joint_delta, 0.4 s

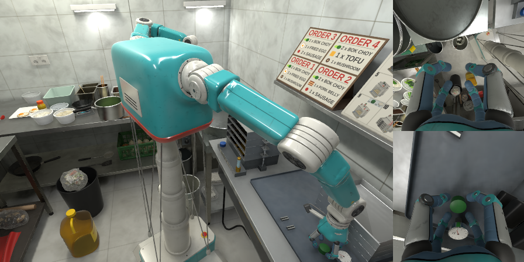R joints 9 83 -61 73 100 -38 26, 227 -660 29, 0 0 -100, 76 -65 0, 44, tips 0 -29 123, 29 0 123, 0 29 123, -28 0 123. L joints 79 84 -82 127 -86 76 -18, 359 324 322, 0 0 -100, 24 -97 0, 40, tips 0 26 123, 26 0 123, 0 -27 123, -27 0 123. Torso joints 661. Base. Camera -358 -780 746, 48 71 -52, 82 -57 -2

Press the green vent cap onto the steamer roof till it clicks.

R500484500482498502493501t500500500i500500500m500501500r500500500 L500500500500500500500499t500500500i501500500m500500500r500500500 B500500500
